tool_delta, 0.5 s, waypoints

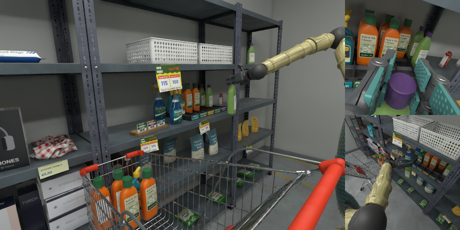R 385 59 1312, -39 23 89, 92 0 40, 28. Base. Camera 709, -1 21 98, 100 4 0

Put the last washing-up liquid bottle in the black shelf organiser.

R501499499500500500472 B500500354
